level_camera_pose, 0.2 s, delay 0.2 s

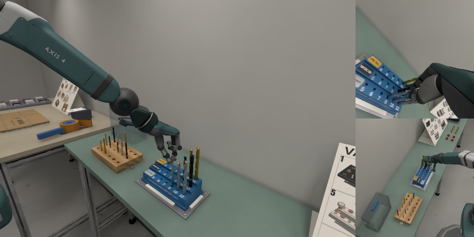R -12 305 486, 21 96 -17, 80 -8 59, 0, tips 15 37 125, 16 55 126, 7 45 65. Base. Camera 460, 1 33 94, 100 -2 0
R497576371521596483580492559000t500500500i500500500m500500500 B500500500

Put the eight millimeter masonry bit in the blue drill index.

R497577371t501509497i501491497
